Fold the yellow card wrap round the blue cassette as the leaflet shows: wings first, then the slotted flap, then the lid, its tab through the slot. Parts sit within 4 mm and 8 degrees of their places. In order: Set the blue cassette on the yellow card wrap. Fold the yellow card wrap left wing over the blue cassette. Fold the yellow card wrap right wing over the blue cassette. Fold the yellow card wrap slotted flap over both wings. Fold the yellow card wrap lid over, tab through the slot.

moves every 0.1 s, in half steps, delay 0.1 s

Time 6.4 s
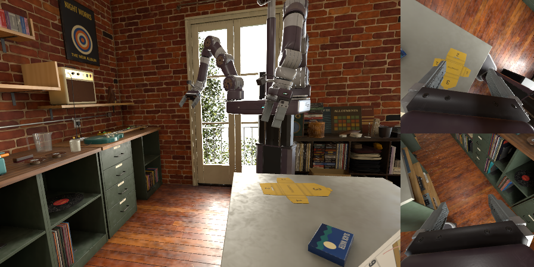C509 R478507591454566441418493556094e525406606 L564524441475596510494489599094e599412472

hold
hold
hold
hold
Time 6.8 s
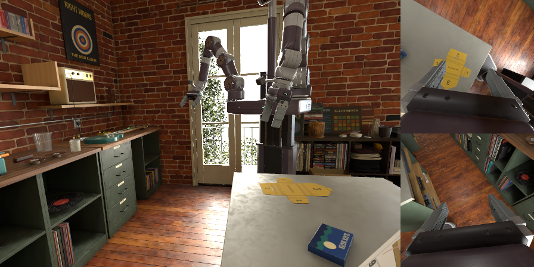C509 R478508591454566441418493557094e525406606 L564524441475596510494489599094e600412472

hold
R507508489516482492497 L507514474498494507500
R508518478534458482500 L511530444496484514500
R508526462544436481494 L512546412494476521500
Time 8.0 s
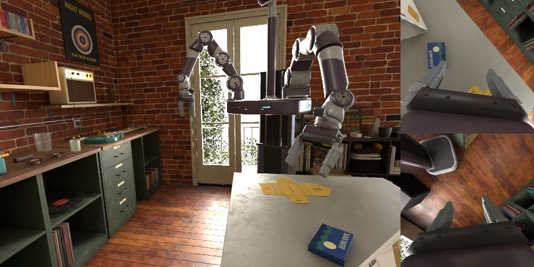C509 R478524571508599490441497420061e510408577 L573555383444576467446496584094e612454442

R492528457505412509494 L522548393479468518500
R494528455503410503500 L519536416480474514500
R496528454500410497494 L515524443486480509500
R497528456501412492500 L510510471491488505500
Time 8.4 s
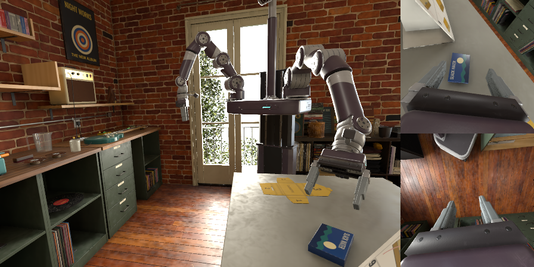C509 R477530560510600498505498400049e505413568 L577564364445566449431499572094e614472438

R497528456502412490494
R495526457504410489500 L502498499
R494526458507412489494
R494528458512412490500
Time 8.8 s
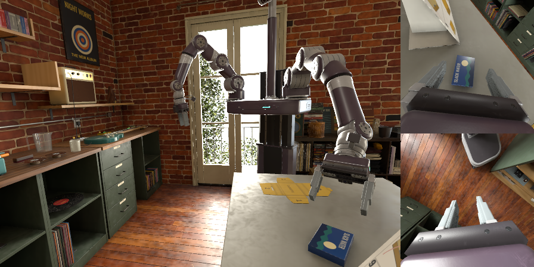C509 R475536550516598511567498426037e500420557 L578565363445564446430500571094e615474438

R494528458518410487494
R492526460527410488500
R489524462530412493494
R486524462533412499500
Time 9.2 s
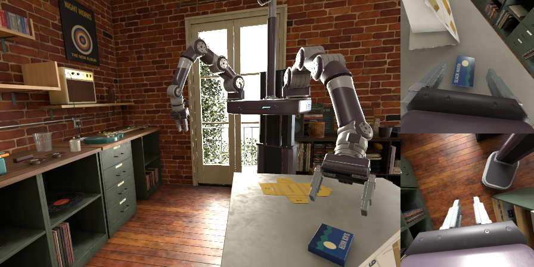C509 R473543541508592538599498485025e500430540 L578565363446564446430500571094e615474438

R482524460532410504494
R481524456524410506500
R480524451512410508494
R480528449502410506500
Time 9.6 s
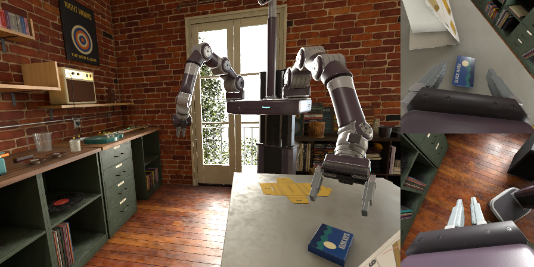C509 R468548531474583549586498551013e506438526 L578565363445564446430500571094e615474438

R482528444496410501496
R485528442493410498500
R487526441495410497500
R492524444495414497500
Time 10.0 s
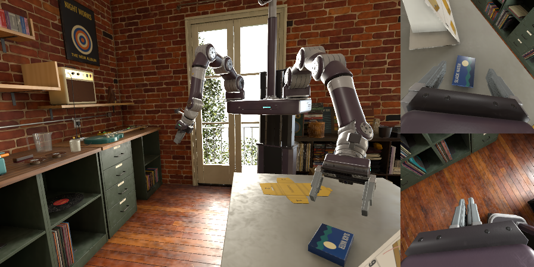C509 R465555518451585520535498594008e509440524 L578565363445564446430500571094e615474438

R494524450496422495492
R498518463496440495500
R499510477496458495500
R498504491497478497500
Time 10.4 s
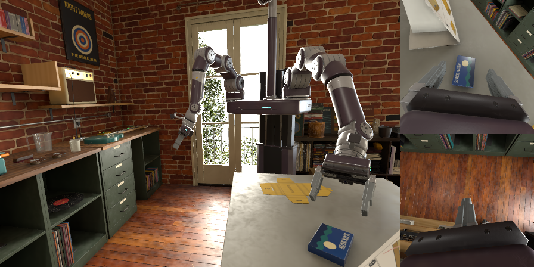C509 R464559508450586495488499599000e508443526 L578565363445564446430500571094e615474438

hold
R500498503
hold
hold
hold
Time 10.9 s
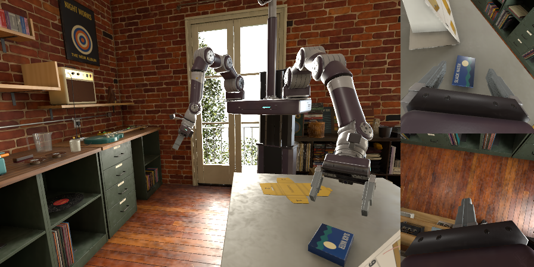C509 R464559508451587493485499599000e507443527 L578565363445564446430500571094e615474438

R500498506 L500494506
R498496507
hold
hold
hold
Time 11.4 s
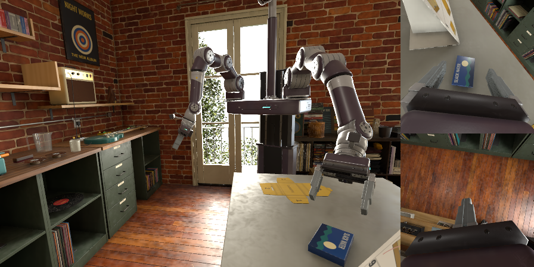C509 R464559508451587493485500599000e507442527 L578564363445564446430500571094e615473439

L497508500
L495520497
L494532492
L492542491
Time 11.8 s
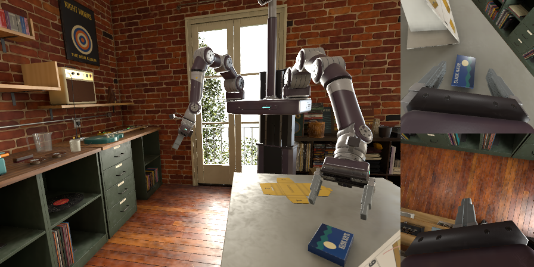C509 R464559508451587493485500599000e507442527 L577569362445564446430500571094e614478438

L490546488500498500500
L486544486
L483540486
L483534486
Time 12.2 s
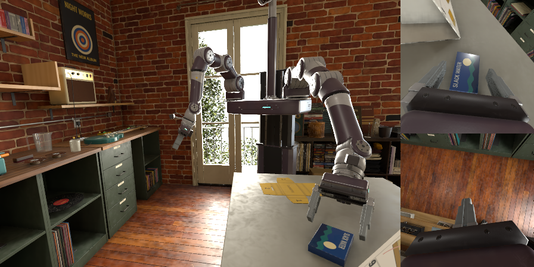C509 R464559508451587493485500599000e507442527 L574579358446565446429499571094e612492438

L487524487
L491514492
L495506497
hold
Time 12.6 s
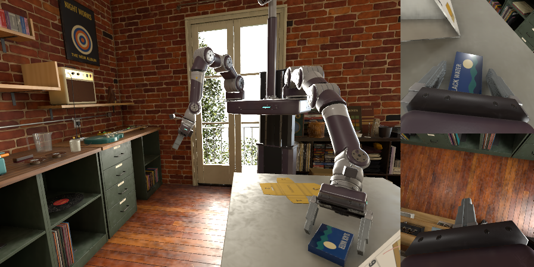C509 R464559508451587493485499599000e507442527 L572584356446565446429500571094e611500438

hold
L501496504500500500465
hold
hold
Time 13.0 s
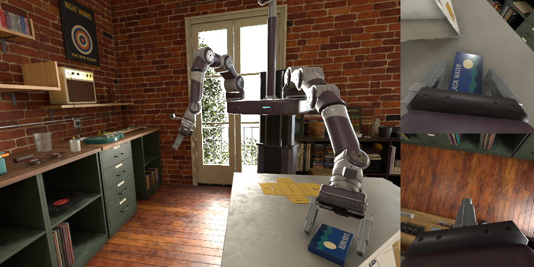C509 R464559508451587493485499599000e507442527 L572584356446564446429500571068e611499438

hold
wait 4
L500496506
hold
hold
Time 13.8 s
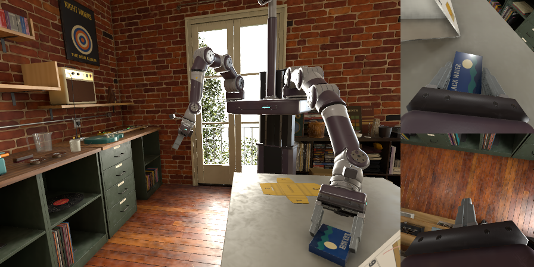C509 R464559508451587493485499599000e507442527 L572584356446564446429499571068e611499438

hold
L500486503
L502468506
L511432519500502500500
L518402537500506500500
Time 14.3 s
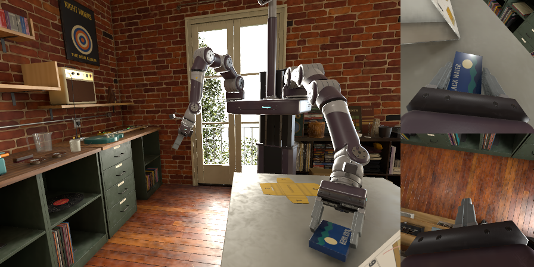C509 R464559508451587493485499599000e507442527 L572577357446564446429500571069e612490437

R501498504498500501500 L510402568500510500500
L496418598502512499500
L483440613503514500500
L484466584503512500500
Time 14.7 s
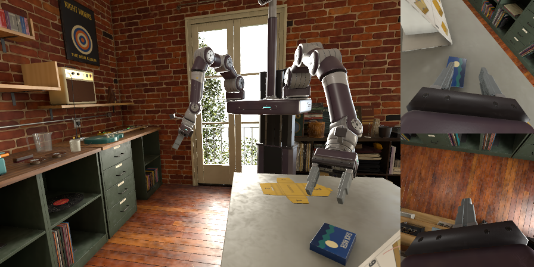C509 R464559508450586493485500599000e507442527 L572559375442564449434501575059e612464443

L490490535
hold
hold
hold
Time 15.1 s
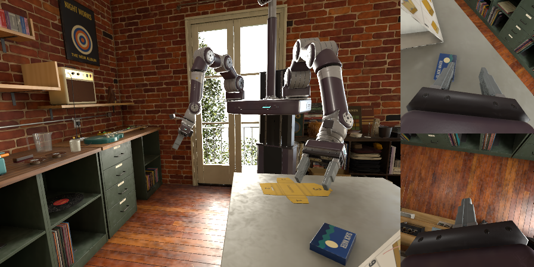C509 R464559508450586493485500599000e507443527 L571558379441565451436500577059e612461444

hold
L510506487500498500520
L521516466500494500535
L531526450498492501500
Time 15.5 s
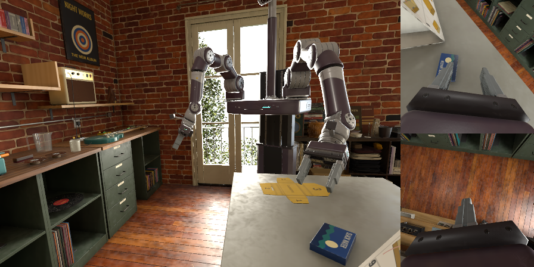C509 R464559508450586493485500599000e507442527 L573560375442565451435500576093e613464443

L539530441498492501500
L534526450499492498500
L526516465499494498500
L513504484
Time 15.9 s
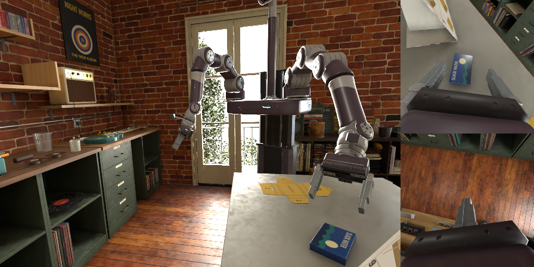C509 R464559508450586493485500599000e507442527 L580566365444565448432500573094e616474439

hold
hold
hold
L496508498
